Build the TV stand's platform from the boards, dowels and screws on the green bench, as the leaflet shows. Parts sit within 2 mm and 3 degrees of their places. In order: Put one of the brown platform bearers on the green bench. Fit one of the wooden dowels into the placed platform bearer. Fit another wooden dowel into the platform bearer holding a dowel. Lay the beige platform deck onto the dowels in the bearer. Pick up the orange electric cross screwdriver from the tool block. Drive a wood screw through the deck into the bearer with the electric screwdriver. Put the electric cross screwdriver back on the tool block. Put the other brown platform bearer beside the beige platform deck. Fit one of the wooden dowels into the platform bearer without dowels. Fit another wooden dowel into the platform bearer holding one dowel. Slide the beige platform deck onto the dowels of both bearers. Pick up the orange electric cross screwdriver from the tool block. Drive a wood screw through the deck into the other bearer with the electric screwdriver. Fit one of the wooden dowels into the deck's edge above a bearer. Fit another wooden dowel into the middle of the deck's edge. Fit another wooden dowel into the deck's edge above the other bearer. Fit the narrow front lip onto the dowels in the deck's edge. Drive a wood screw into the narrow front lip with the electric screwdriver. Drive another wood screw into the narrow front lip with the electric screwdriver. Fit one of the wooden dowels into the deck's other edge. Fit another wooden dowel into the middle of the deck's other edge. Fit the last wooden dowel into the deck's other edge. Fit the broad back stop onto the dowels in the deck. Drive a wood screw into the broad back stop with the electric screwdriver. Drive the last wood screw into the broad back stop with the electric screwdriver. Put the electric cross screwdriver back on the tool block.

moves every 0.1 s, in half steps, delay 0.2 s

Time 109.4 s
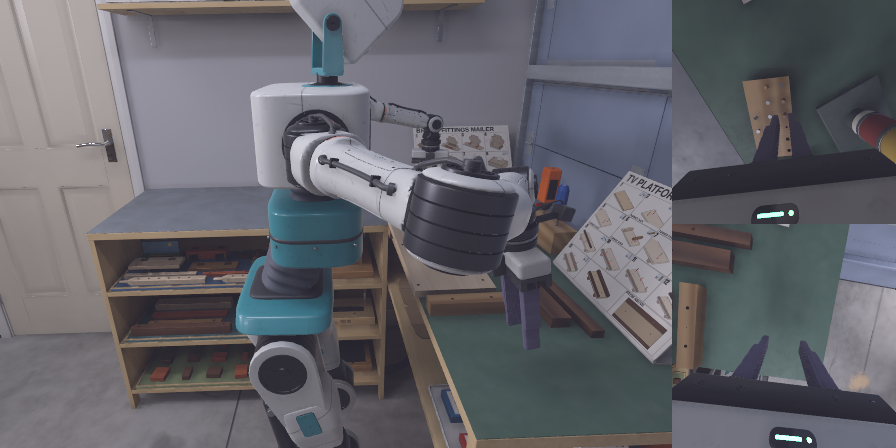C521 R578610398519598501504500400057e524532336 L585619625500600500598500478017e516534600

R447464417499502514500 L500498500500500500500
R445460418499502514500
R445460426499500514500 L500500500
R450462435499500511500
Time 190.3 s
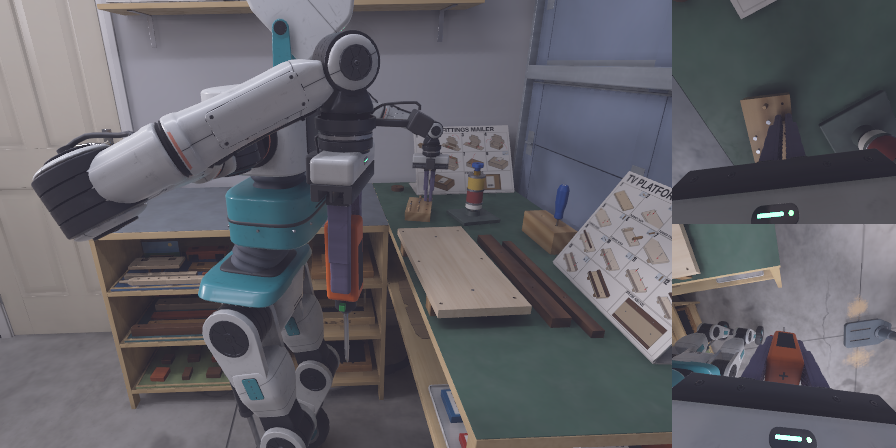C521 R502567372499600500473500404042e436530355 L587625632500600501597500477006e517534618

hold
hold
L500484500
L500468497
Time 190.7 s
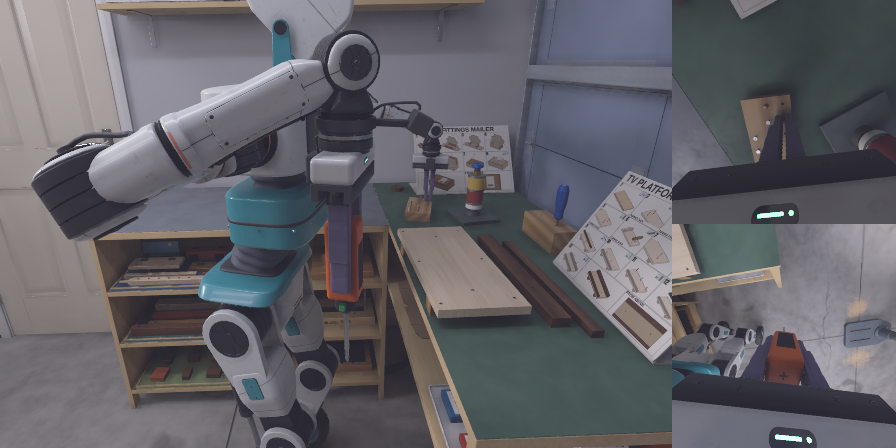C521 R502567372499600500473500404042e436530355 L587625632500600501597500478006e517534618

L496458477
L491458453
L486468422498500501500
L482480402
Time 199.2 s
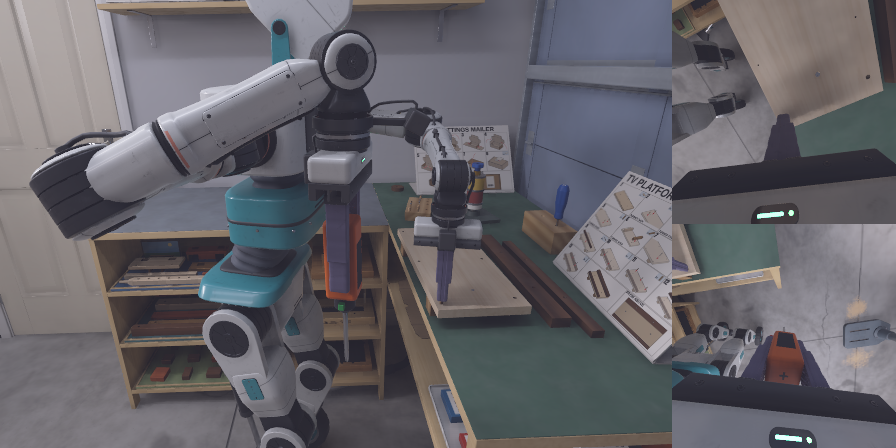C521 R502567372500600499473500404042e436530355 L555618444501600499597499477000e556540519

hold
L498512501
L500494506
L500480534
L508470567
L513476592e526476588
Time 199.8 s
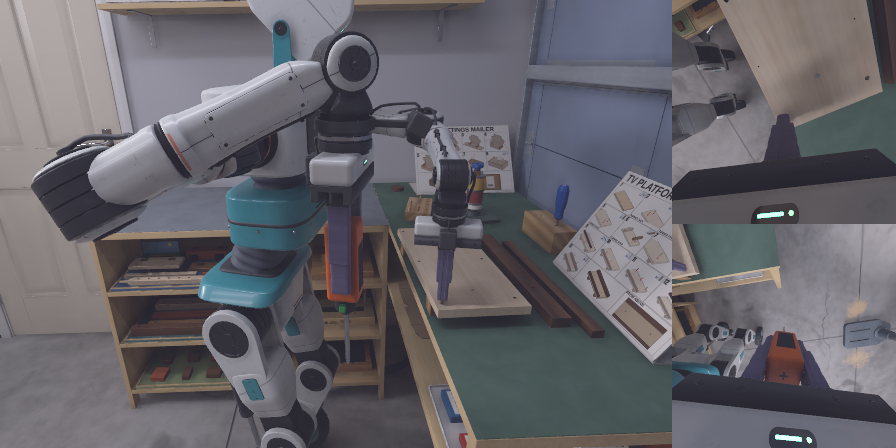C521 R502567372500600500473500404042e436530355 L555618445500600500597500477000e556539519

L516486602501500502510
L516492608501500502506
L516490608501500502507
L515490609
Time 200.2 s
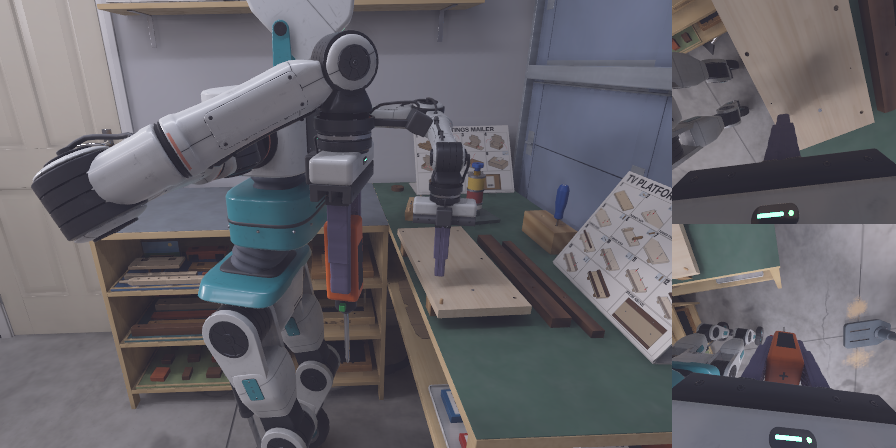C521 R502567372500600500473500404042e436530355 L558613465500600499597500477000e561535537

L515492609e491484603
L513494607
L515492606501500502504
L516494608
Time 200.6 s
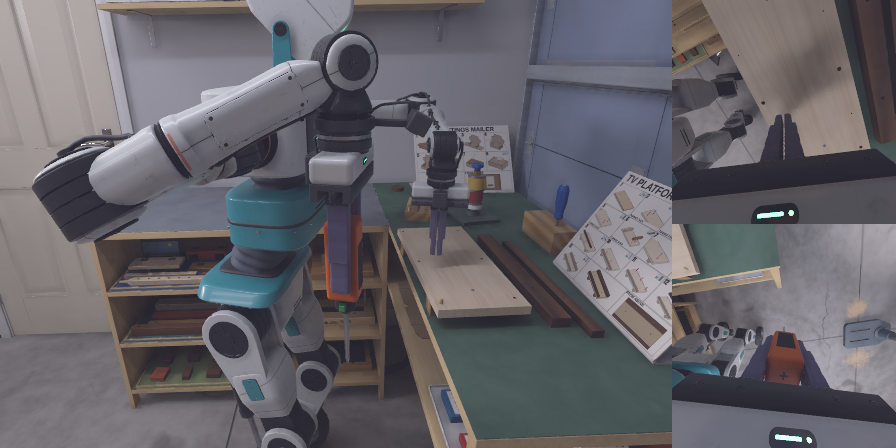C521 R502567372500600500473500404042e436530355 L561611489500600499597500477004e560533561

L516496608
L515498606e454492590
L515498606503500500503
L513498607
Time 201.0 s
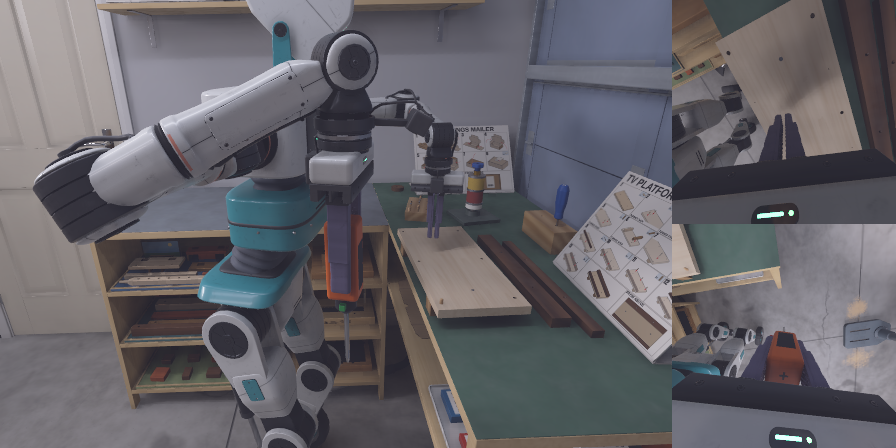C521 R502567372500600500473500404042e436531355 L564610512500600499597500477006e553532584

L513500607
L515500606500500500500
L515500606
L515500606
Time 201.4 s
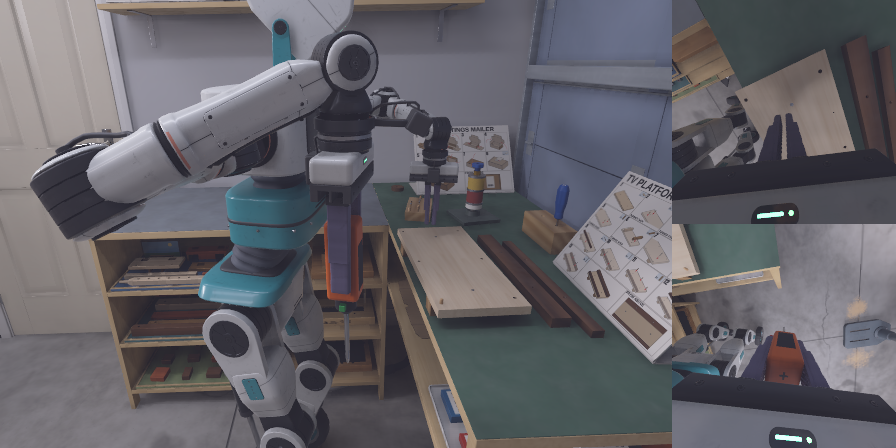C521 R502567372500600500473500404042e436530355 L567610535500600499597500477008e539532602

L515502606503500500503
L515504609
L515504609500500500504
L515504606
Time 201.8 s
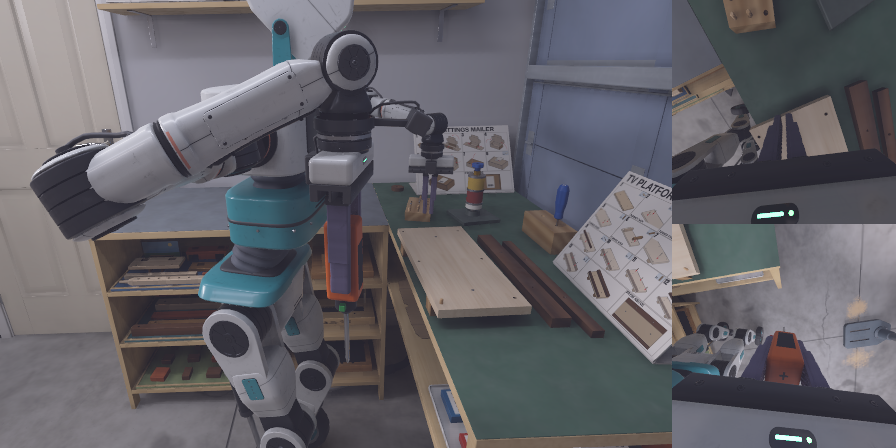C521 R502567372500600500473500404042e436530355 L570610559500600500597500477008e524532614

L515506606
L515508606
L515510606
L516510605
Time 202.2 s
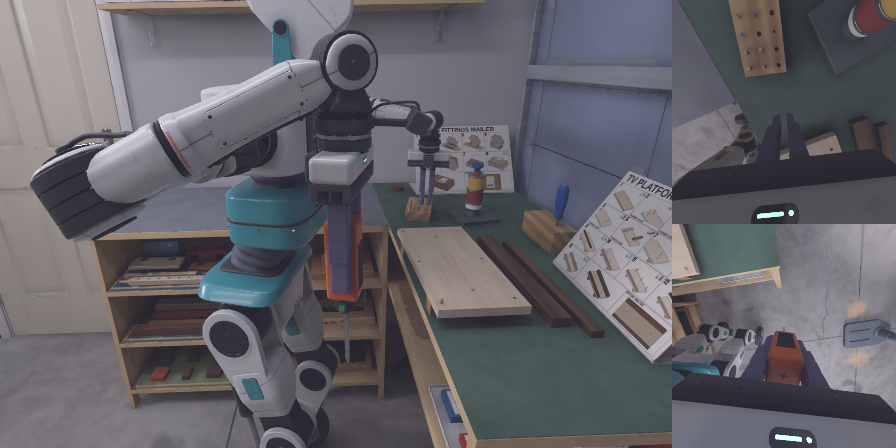C521 R502567372500600500473500404042e436530355 L573611582499600499597500477012e511532620

L516512605502500499503
L515514606
L515516606503500500504
L515518606
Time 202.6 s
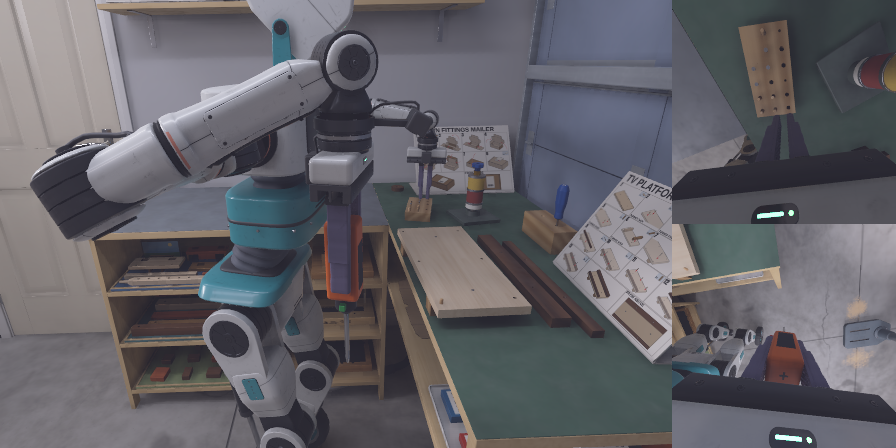C521 R502567372500600500473500404042e436530355 L577613605500600499597500477012e505532622

L515518603
L514516599
L513514592
L510512570
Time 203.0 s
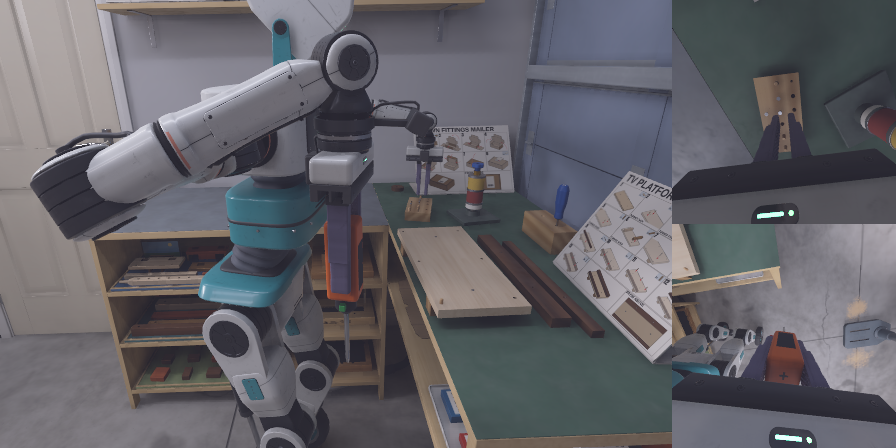C521 R502567372500600500473500404042e436530355 L580617628499600499597501477016e507533622

L507508544
L503504521
hold
hold
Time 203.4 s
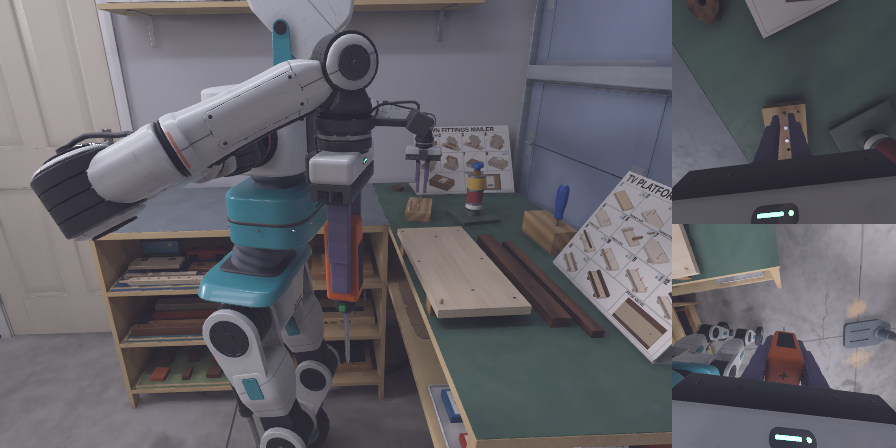C521 R502567372500600500473500404042e436530355 L581619641499600499597501477016e512534620

hold
hold
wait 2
L500512500
L502524499
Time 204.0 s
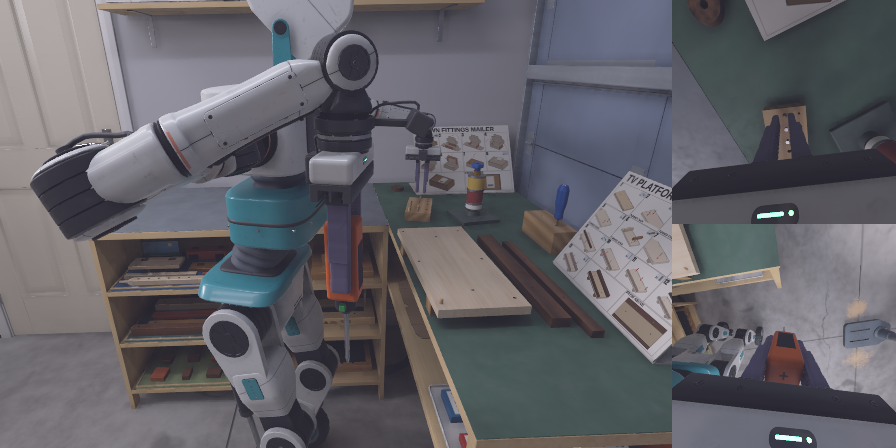C521 R502567372500600500473500404042e436530355 L581619642499600500597501477016e512534620

L503528500
L501526502
hold
L498504501
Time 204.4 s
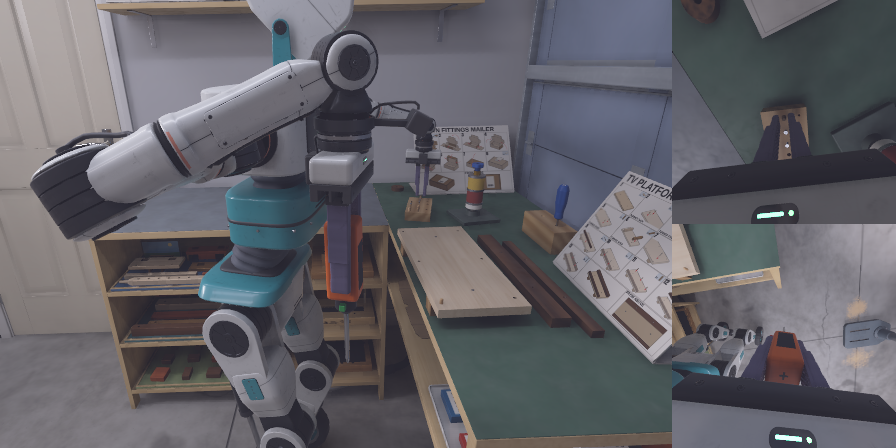C521 R502567372500600500473500404042e436530355 L582623641499600500597501477016e514535619

hold
L500500500500500500484
hold
hold
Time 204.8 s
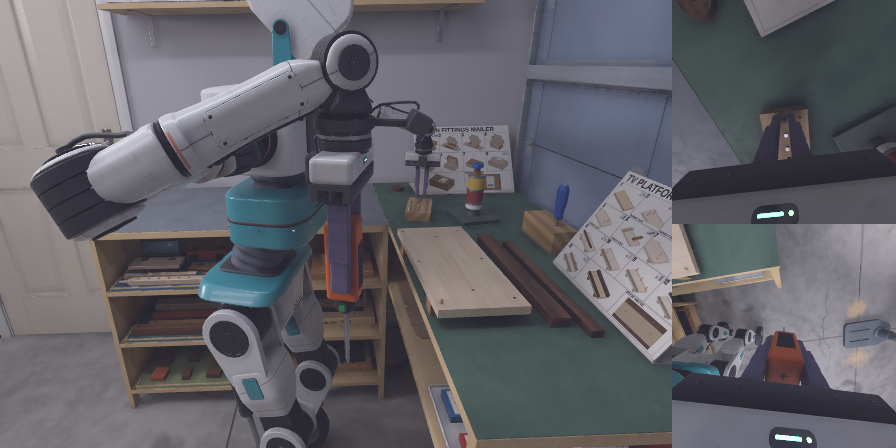C521 R502567372500600500473500404042e436530355 L582625642499600500597501477016e514535619

hold
hold
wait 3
L500486500
L499470496
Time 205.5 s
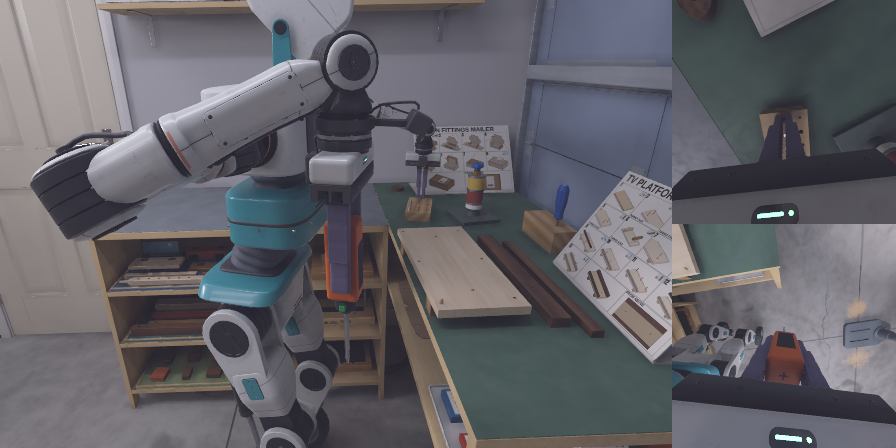C521 R502567372500600500473500404042e436530355 L582625642499600500597501477006e514535619

L495458478
L490454458
L484464429
L480478406
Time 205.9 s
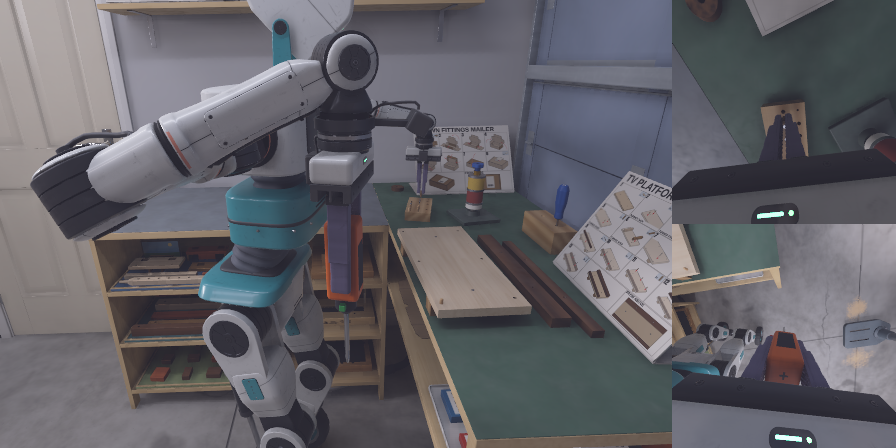C521 R502567372500600500473500404042e436530355 L581618638500600500597500477006e511534620

L479484396
L477486393
L477488393
L478490392
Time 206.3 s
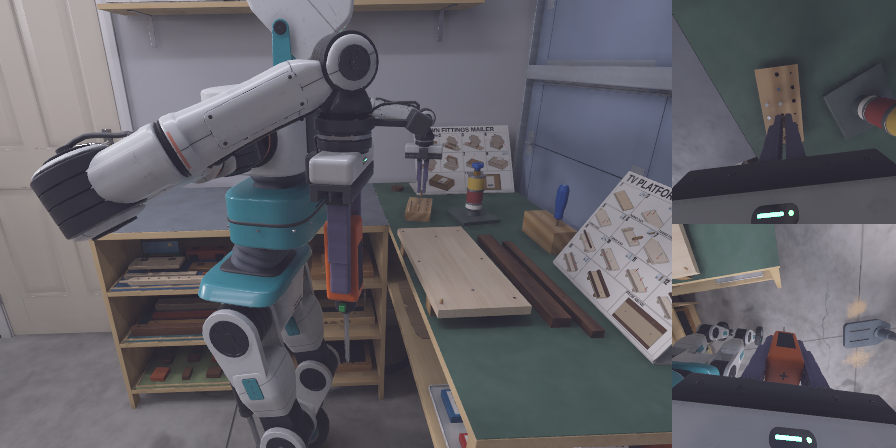C521 R502567372500600500473500404042e436530355 L577613618500600501597500477006e504532623

L480490394
L478492395
L478494392497500500500
L478496392
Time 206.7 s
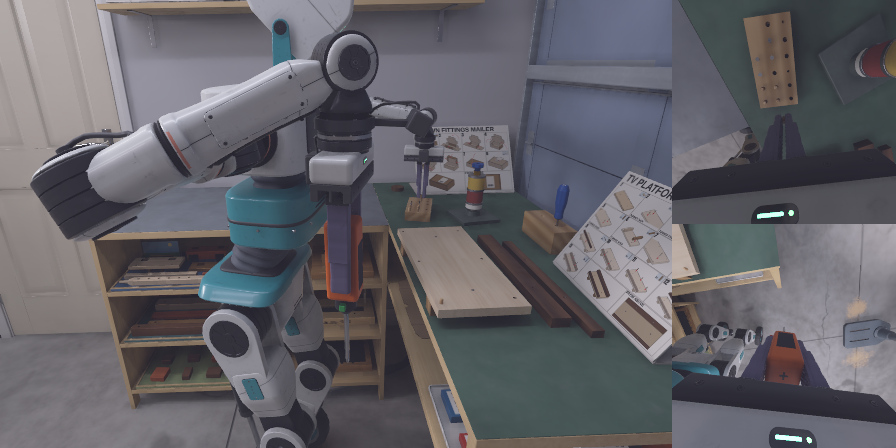C521 R502567372500600500473500404042e436530355 L573610595500600501597500477006e503531623

L478498395
L478498395
L478500395e557506477
L478502395e565506471
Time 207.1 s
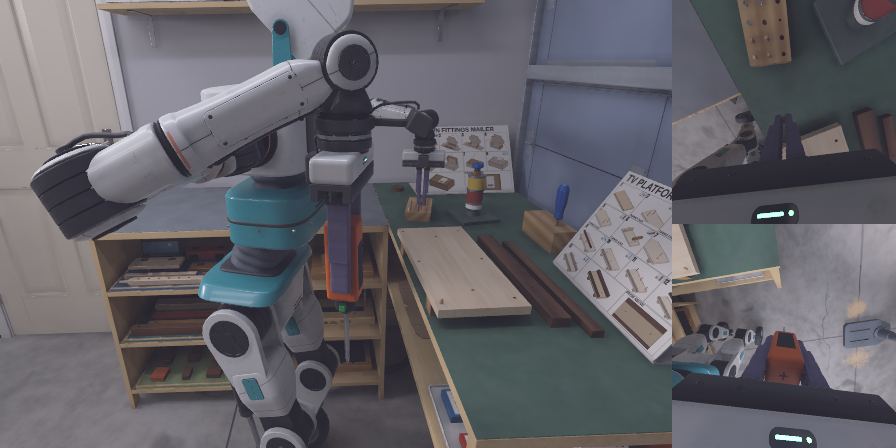C521 R502567372500600500473500404042e436530355 L568609572500600500597500477006e510533621

L480502394e569504464
L480502394e573508456
L478502395
L477504393
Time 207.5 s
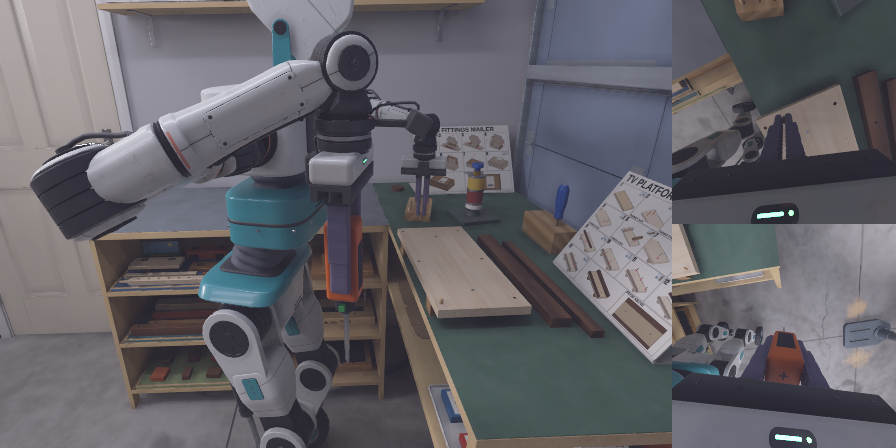C521 R502567372500600500473500404042e436530355 L563610549500600500597500477006e523534614

L480504394
L478504395
L478506395
L478506395
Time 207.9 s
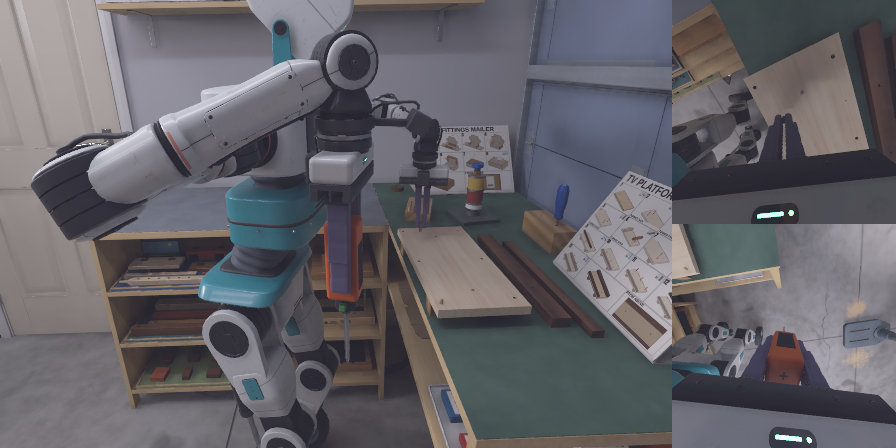C521 R502567372500600500473500404042e436530355 L559610525500600500597500477006e540537601

L479506399
L483506409e539506411
L487504430
L491502455
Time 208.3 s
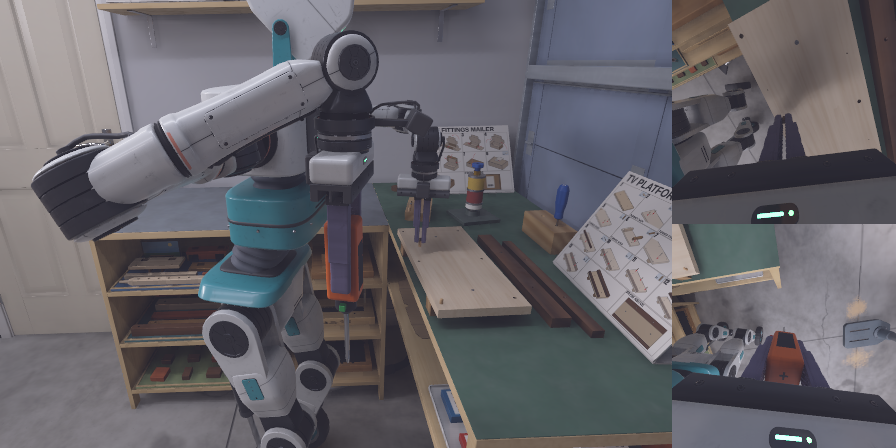C521 R502567372500600499473499404042e436530355 L554612503500600500597500477006e554541580

L496502480
hold
L500500500500500500500
hold
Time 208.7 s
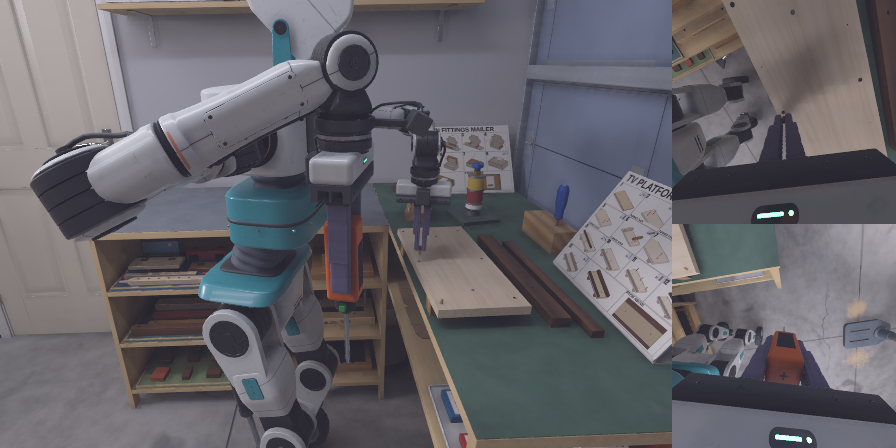C521 R502567372500600500473500404042e436530355 L552612494500600500597500477006e558541570

hold
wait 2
L500510503
L500520506
L500522506
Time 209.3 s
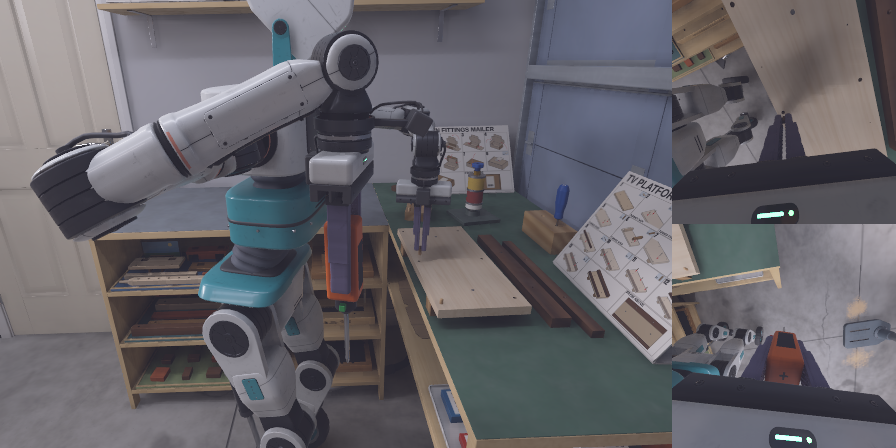C521 R502567372500600500473500404042e436530355 L552612494500600500597500477006e558541569

L500518503
L500514503
L501510502
L500508500
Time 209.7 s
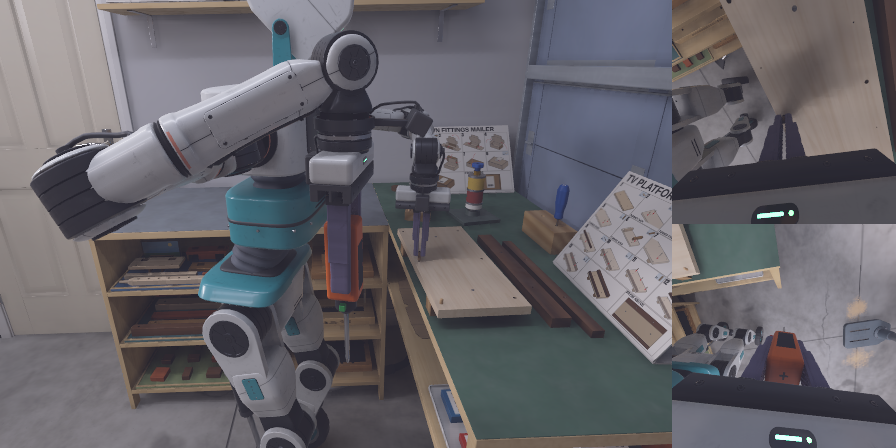C521 R502567372500600500473500404042e436530355 L552617495500600500597500477006e557543570

L500508500
L500506500
hold
hold
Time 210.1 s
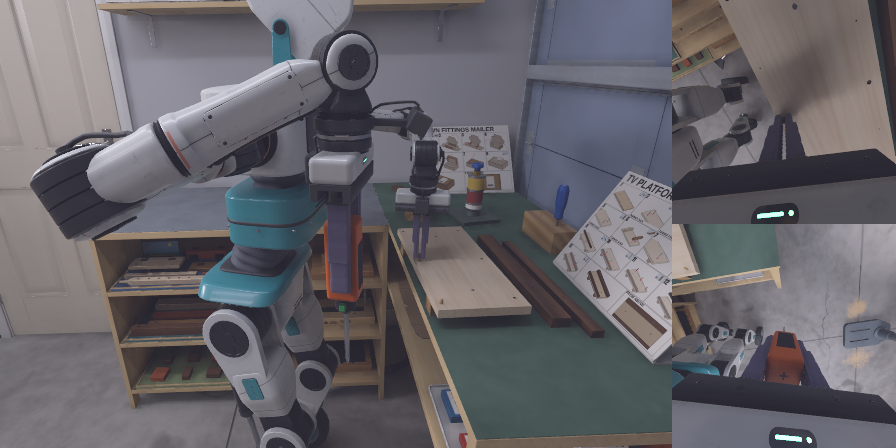C521 R502567372500600500473500404042e436530355 L552618495500600500597500477006e557544570

L500510500
L500516500
L500518500
L499520498
L500518500
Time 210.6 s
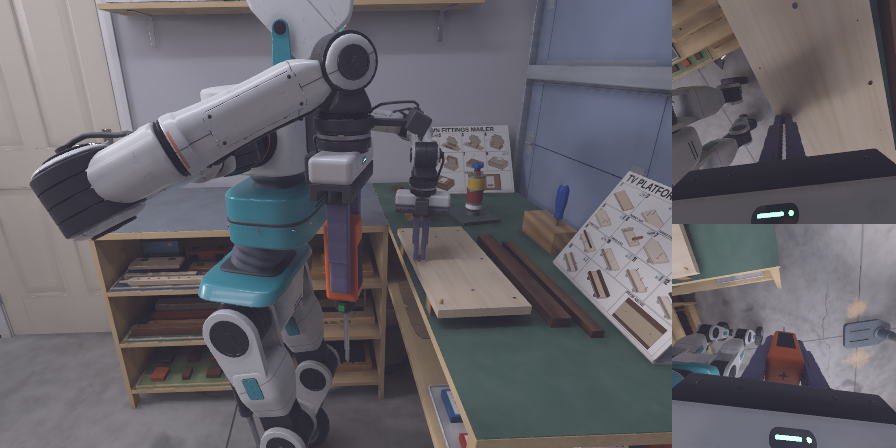C521 R502567372500600500473500404042e436530355 L552619496500600500597500477006e557545570

L500516500
L500508500
L500502500500500500510
L500500500500500500508
hold
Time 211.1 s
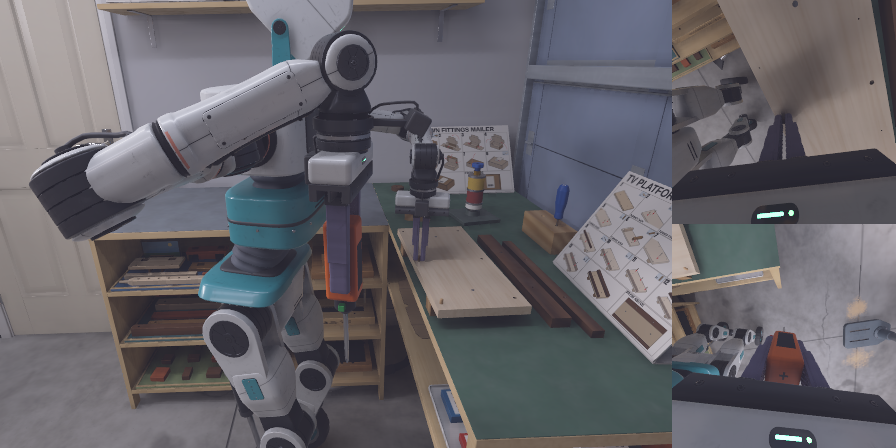C521 R502567372500600500473500404042e436530355 L552620495500600500597500477006e557545570

hold
L500498500
L500488500
L500478500
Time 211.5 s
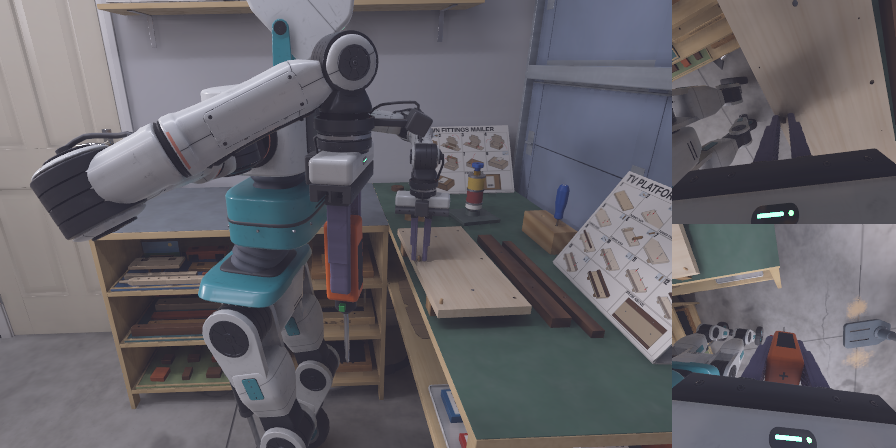C521 R502567372500600500473500404042e436530355 L552620495500600500597500477014e557545570

L500482500
L500492500
L500498500
hold
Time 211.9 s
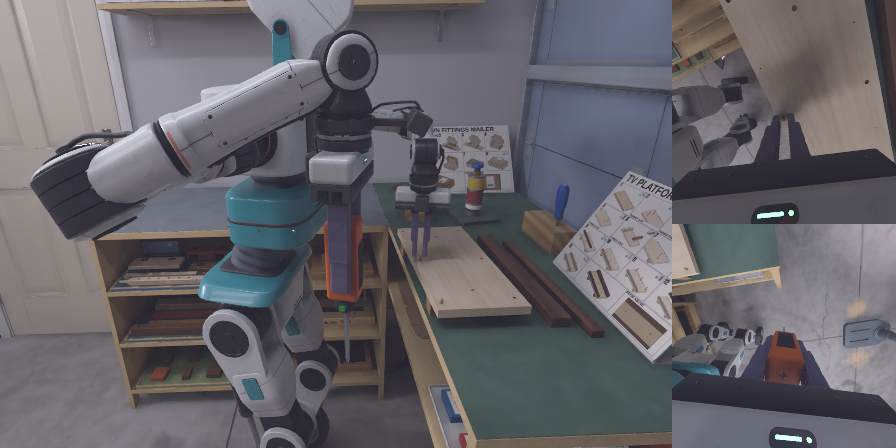C521 R502567372500600500473500404042e436530355 L552617495500600500597500477014e557544570

L500500500500500500486
hold
hold
hold
hold
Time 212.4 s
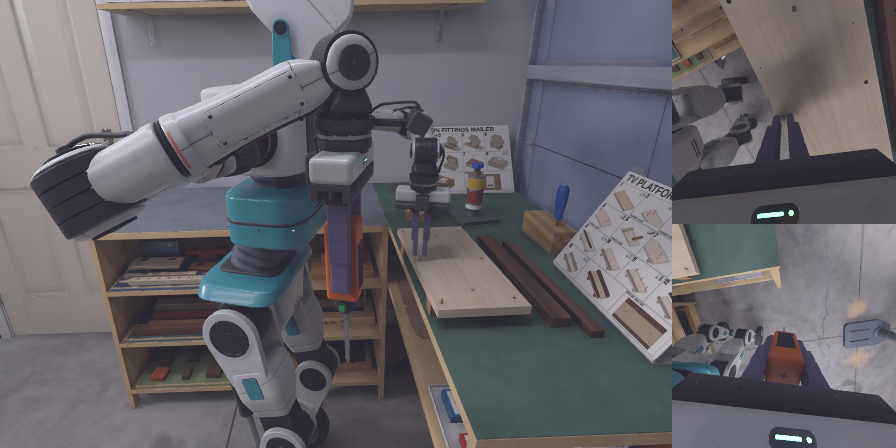C521 R502567372500600500473500404042e436530355 L552616495500600500597500477001e557543570

L500508500
L498514501
L498518501
L498520501
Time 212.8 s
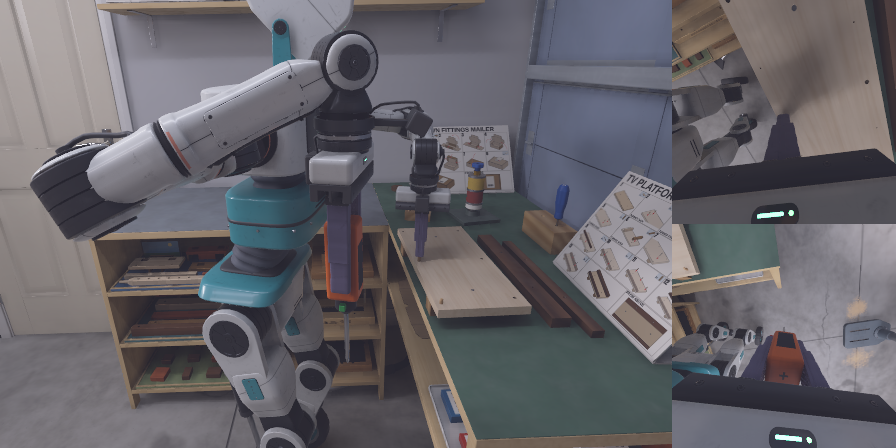C521 R502567372500600500473500404042e436530355 L552617495500600500597500477000e557544570

L498526501
L498528501
L498526501
L500526500
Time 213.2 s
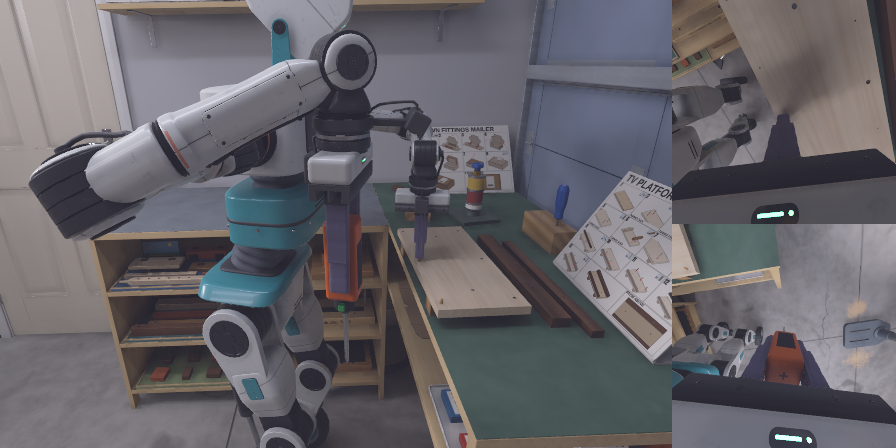C521 R502567372500600500473500404042e436530355 L552618495501600500597499477000e557544570

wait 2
L498508501
L501490507
L507478539e490478540
L513474573500500500510
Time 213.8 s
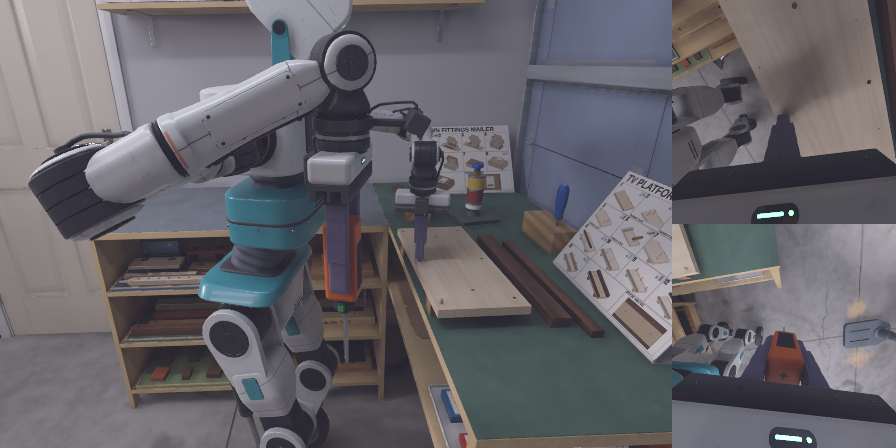C521 R502567372500600500473500404042e435530355 L552618495501600500597499477000e557545570

L516482595500500500507
L519490602
L522494605
L520494606500500500506
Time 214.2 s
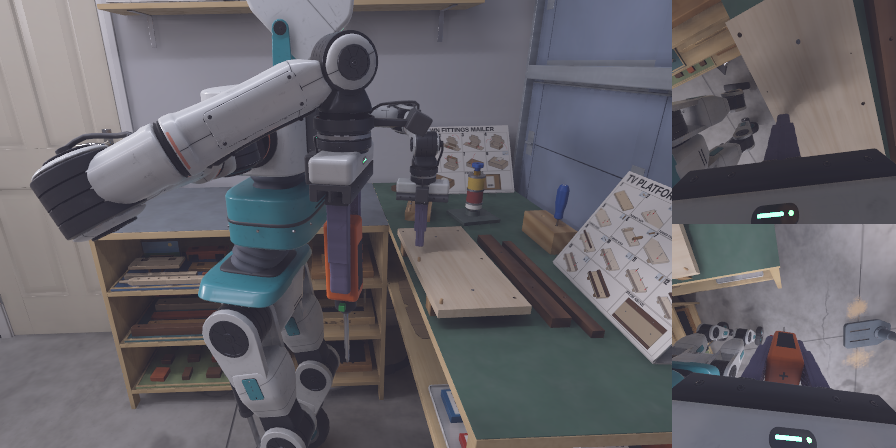C521 R502567372500600500473500404042e436530355 L555614509500600500597500477000e552541584

L519494608
L519496608501500502505
L520498606
L520498606
